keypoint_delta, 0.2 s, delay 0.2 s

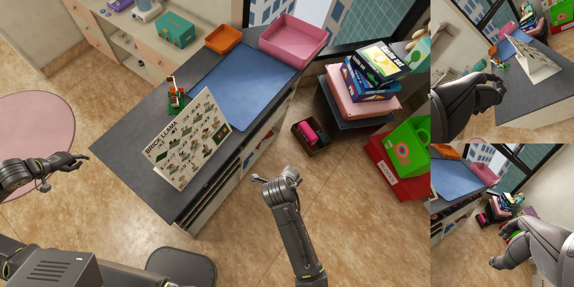R 177 797 250, -1 100 1, 64 0 77, 44, tips 12 11 104, 20 68 105, 5 68 106, -8 34 55, -18 33 50. L -544 796 310, 0 100 0, -46 0 -89, 0, tips 28 -66 79, 24 -92 102, 4 -34 54, -8 -32 49, -18 -31 46. Base. Camera 1157, -5 89 45, 100 6 0

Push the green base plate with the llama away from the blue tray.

R500500501499500499499500499t500499500i500500500r500500500l501500500 L500500501t500500500i500500500m500500500r500500501l500500500 B522582365
